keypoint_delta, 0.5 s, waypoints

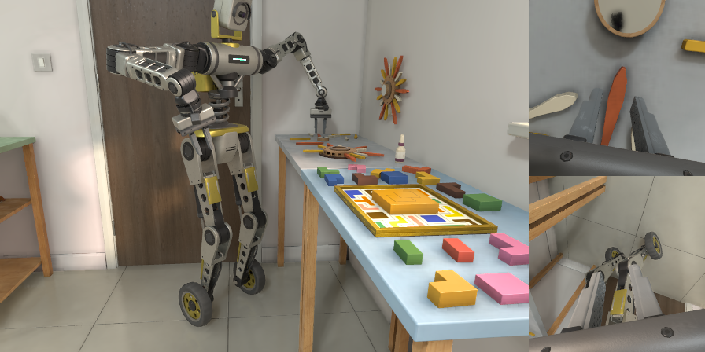R -180 204 1098, 21 92 34, -82 35 -45, 28. L 305 280 2015, 0 100 -1, -100 0 7, 32. Base. Camera 1145, 0 26 97, 100 0 0

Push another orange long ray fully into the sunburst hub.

R500500500 L500522501500500502500501502 B500500500
